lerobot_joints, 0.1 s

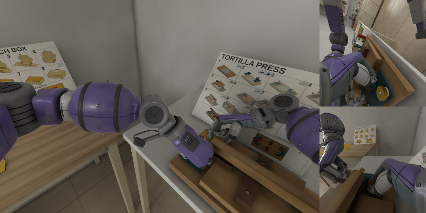R joints 92 33 -63 62 120 -77 -27, 535 -77 59, -55 38 -74, 52 85 5, 5, tips 15 33 124, 16 62 125, 6 44 69, -10 40 61. L joints 109 40 -94 111 98 -40 -69, 455 -28 58, 42 -26 -87, 53 85 0, 0, tips 15 -41 123, 18 -53 126, 6 -44 68, -10 -41 60. Torso joints 409. Base. Camera 178 22 445, 78 20 -59, 25 -97 0
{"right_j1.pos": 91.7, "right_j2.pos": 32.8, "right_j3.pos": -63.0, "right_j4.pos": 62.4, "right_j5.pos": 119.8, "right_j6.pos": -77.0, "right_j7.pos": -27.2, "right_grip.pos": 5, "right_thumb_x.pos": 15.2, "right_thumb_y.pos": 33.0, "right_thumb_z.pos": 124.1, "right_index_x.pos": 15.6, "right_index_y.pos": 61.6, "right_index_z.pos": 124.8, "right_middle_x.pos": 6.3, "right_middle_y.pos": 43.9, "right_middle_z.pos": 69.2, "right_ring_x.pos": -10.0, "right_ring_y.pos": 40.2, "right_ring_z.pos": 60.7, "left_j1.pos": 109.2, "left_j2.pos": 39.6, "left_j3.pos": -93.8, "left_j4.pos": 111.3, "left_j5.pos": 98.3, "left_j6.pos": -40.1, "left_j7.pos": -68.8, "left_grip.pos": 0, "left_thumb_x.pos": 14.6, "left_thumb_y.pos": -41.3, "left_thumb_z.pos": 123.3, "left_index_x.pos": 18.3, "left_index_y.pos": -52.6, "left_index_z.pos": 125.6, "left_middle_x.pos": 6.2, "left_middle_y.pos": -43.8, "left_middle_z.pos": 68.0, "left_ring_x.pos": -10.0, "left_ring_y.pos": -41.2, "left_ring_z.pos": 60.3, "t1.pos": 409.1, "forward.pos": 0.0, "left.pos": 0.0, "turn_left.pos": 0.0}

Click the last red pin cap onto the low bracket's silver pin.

{"right_j1.pos": 91.9, "right_j2.pos": 32.5, "right_j3.pos": -62.9, "right_j4.pos": 61.6, "right_j5.pos": 119.8, "right_j6.pos": -77.3, "right_j7.pos": -27.5, "right_grip.pos": 0, "right_thumb_x.pos": 16.2, "right_thumb_y.pos": 45.2, "right_thumb_z.pos": 120.3, "right_index_x.pos": 16.8, "right_index_y.pos": 49.8, "right_index_z.pos": 121.2, "right_middle_x.pos": 6.3, "right_middle_y.pos": 43.9, "right_middle_z.pos": 66.2, "right_ring_x.pos": -10.0, "right_ring_y.pos": 40.3, "right_ring_z.pos": 58.5, "left_j1.pos": 109.2, "left_j2.pos": 39.6, "left_j3.pos": -93.8, "left_j4.pos": 111.3, "left_j5.pos": 98.3, "left_j6.pos": -40.1, "left_j7.pos": -68.8, "left_grip.pos": 0, "left_thumb_x.pos": 14.4, "left_thumb_y.pos": -44.4, "left_thumb_z.pos": 122.0, "left_index_x.pos": 18.5, "left_index_y.pos": -49.4, "left_index_z.pos": 124.6, "left_middle_x.pos": 6.3, "left_middle_y.pos": -44.1, "left_middle_z.pos": 68.3, "left_ring_x.pos": -10.0, "left_ring_y.pos": -40.7, "left_ring_z.pos": 61.0, "t1.pos": 409.2, "forward.pos": 0.0, "left.pos": -0.1, "turn_left.pos": 0.0}
